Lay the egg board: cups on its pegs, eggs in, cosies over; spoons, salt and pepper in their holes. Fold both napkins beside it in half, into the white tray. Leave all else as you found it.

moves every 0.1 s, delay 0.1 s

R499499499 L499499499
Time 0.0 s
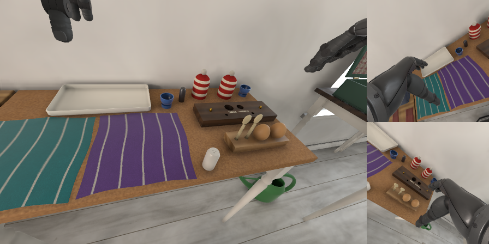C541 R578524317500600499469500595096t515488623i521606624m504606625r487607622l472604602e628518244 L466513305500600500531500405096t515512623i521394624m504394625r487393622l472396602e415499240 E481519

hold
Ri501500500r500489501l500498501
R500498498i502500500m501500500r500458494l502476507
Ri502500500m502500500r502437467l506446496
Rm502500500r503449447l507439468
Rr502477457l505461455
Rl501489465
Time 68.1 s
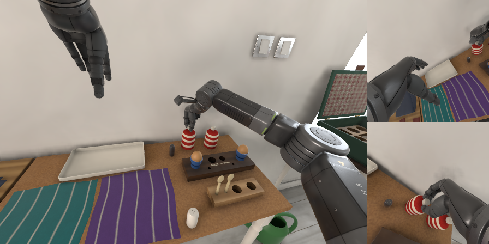C531 R514586391500600500470500595015t515528624i524559625m506559626r490542556l478542551e579551315 L459524327500600500533500405096t515512623i521394624m504394625r487393622l472396602e414510256 E481519

R500469497
R500465497
R500464497
R500463494t500511497r499501500e494481499
R501464489
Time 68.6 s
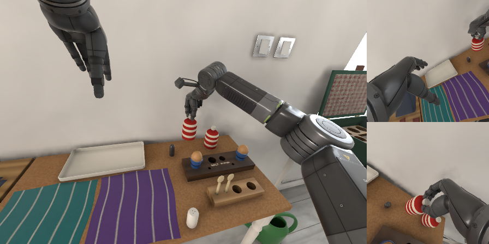C531 R514570390500600500470500595015t515528624i524559625m506559626r490542556l478542551e577544315 L459524327500600500533500405096t515512623i521394624m504394625r487393622l472396602e414511256 E481519

R503469481
R505475474
R506485468500499500500
R506492464
R506497462t500513497i499494498m500493497
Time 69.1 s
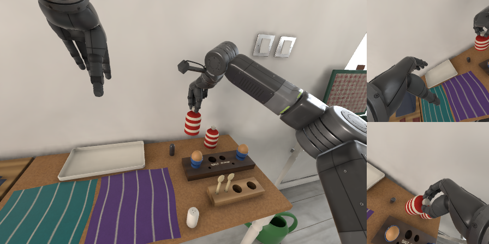C531 R516560377500600500469499595015t515529624i524559625m506559626r490543556l478542551e585539311 L459523327500600500533500405096t515512623i521394624m504394625r487393622l472396602e414510256 E481519

R505499463499499500500e521501491
R505500465e519500491
R505500467499498499500e517498491
R504500472e512501494
R503500477e510502495
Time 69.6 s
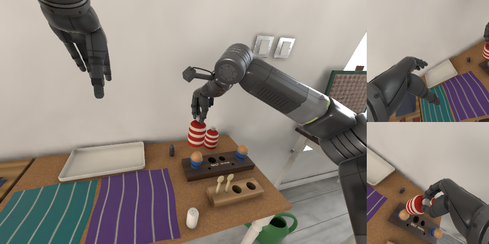C531 R519561361500600500468500595015t515529624i524558625m506559626r490543556l478542551e594540307 L459524327500600500533500405096t515512623i521394624m504394625r487393622l472396602e414511257 E481519

R502499482
R501499486
R501499492
hold
hold
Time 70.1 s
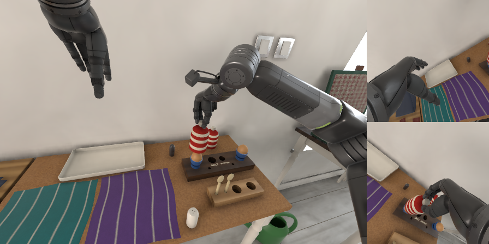C531 R520561356501600500467500595015t515529624i524558625m506559626r490543556l478542551e597540306 L459524327500600500533500405096t515512623i521394624m504394625r487393622l472396602e414511257 E481519

hold
hold
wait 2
R499500498
R499502498
R499504499
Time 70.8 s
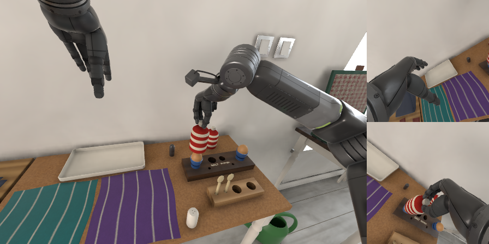C531 R520561355501600499467501595015t515529624i524558625m506559626r490543556l478542551e597541306 L459524327500600500533500405096t515512623i521394624m504394625r487393622l472396602e414511257 E481519

R500505499
R500505499
R500505498
R499505498
R499505499
